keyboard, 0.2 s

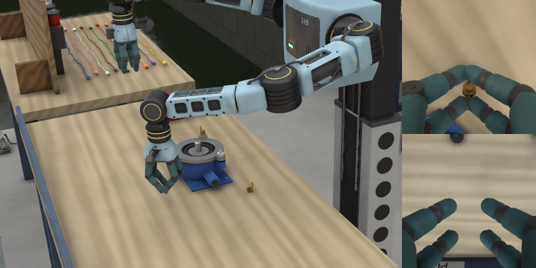R -260 655 1905, 0 100 0, 35 0 -94, 22, tips 19 -19 131, 19 19 131, -19 19 131, -19 -19 131. L -147 847 1508, 1 100 0, -96 1 27, 0, tips 19 2 129, 19 -7 130, -19 -7 131, -19 6 130. Base. Camera 907, -3 42 90, 100 6 0

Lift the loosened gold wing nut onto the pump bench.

R> x1 L> f18 e4
